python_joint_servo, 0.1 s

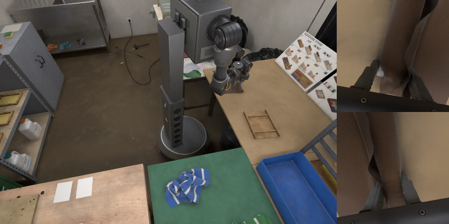R joints 5 -5 -27 91 21 -94 -68, 418 -86 857, 2 8 -100, 96 -29 0, 31. L joints 15 -8 -34 77 29 -94 -101, 460 51 859, 0 0 -100, -96 29 0, 55. Torso joints 944. Base. Camera -466 -911 1864, 21 60 -77, 93 -37 -4
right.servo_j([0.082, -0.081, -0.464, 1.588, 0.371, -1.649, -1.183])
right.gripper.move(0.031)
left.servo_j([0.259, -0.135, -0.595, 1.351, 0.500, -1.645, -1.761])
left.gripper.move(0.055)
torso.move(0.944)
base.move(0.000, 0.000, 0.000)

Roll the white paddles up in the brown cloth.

right.servo_j([0.082, -0.081, -0.463, 1.588, 0.371, -1.650, -1.184])
right.gripper.move(0.026)
left.servo_j([0.259, -0.133, -0.597, 1.356, 0.501, -1.648, -1.759])
left.gripper.move(0.052)
